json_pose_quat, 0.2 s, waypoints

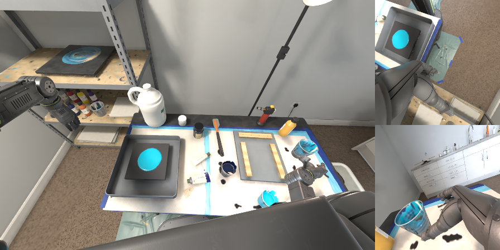R 282 -647 110, 72 -51 -46, -57 -82 1, 81, tips 12 -10 103, 18 89 104, 3 89 105, -11 90 102, -23 86 87. L 606 472 262, 37 58 -73, 46 57 68, 81, tips 12 10 103, 18 -86 105, 3 -90 106, -10 -90 102, -24 -86 87. Base. Head -10 53. Camera 120 -8 754, 60 -11 -79, -18 -98 0
{"right": {"position": [0.282, -0.647, 0.110], "rotation": [0.162, 0.817, -0.253, 0.492], "gripper": 0.081, "thumb": [0.012, -0.010, 0.103], "index": [0.018, 0.089, 0.104], "middle": [0.003, 0.089, 0.105], "ring": [-0.011, 0.090, 0.102], "little": [-0.023, 0.086, 0.087]}, "left": {"position": [0.606, 0.472, 0.262], "rotation": [0.090, 0.295, 0.882, 0.356], "gripper": 0.081, "thumb": [0.012, 0.010, 0.103], "index": [0.018, -0.086, 0.105], "middle": [0.003, -0.090, 0.106], "ring": [-0.010, -0.090, 0.102], "little": [-0.024, -0.086, 0.087]}, "base": [0.000, 0.000, 0.000], "head": [-0.181, 0.919]}

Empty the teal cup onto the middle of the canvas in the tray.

{"right": {"position": [0.270, -0.638, 0.152], "rotation": [0.161, 0.817, -0.251, 0.494], "index": [0.018, 0.088, 0.104], "middle": [0.003, 0.090, 0.106], "little": [-0.024, 0.088, 0.085]}, "left": {"thumb": [0.012, 0.010, 0.104], "index": [0.018, -0.089, 0.104], "little": [-0.024, -0.088, 0.086]}}
